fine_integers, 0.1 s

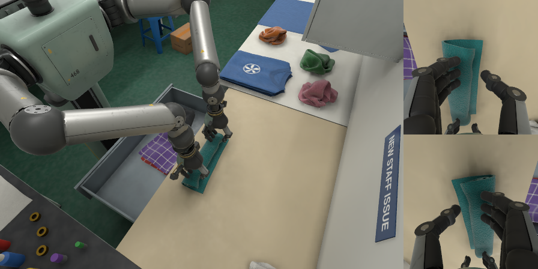R 609 -71 849, 13 3 -99, -99 1 -13, 34, tips 0 -27 145, 23 25 146, 0 25 147, -23 25 146. L 608 117 848, 11 -2 -99, 99 1 11, 34, tips 0 27 145, 23 -26 147, 0 -25 146, -23 -25 147. Base. Camera 832 -357 1592, -32 49 -81, 87 49 -4
60852,-7148,84879,-21290,21551,-1078,3432,0,-2690,14491,2303,2533,14649,0,2513,14659,-2303,2472,14625,60839,11710,84779,21501,21603,1038,3421,0,2684,14525,2303,-2595,14672,0,-2507,14649,-2303,-2507,14669,0,0,0

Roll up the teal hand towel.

60677,-7117,85474,-21481,21649,-783,3432,0,-2624,14483,2303,2430,14649,0,2485,14656,-2303,2551,14642,60693,11629,85399,21598,21697,833,3474,0,2700,14520,2303,-2583,14679,0,-2504,14653,-2303,-2476,14667,-10,0,-1
